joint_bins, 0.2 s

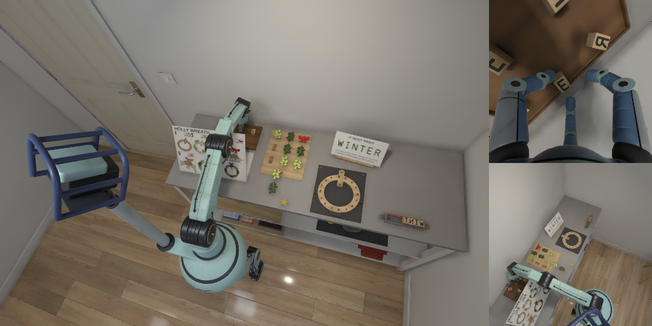R joints -1 66 46 21 54 -29, 727 88 899, 18 30 -94, 92 29 27, 54, tips 0 -35 147, 31 18 147, -30 18 147. Torso joints 316. Base. Camera -186 -450 2266, 41 27 -87, 27 -95 -17

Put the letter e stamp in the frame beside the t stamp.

128 130 128 129 126 127 98 128 128 128 128 128 128 128 128 128 128 128 128 128
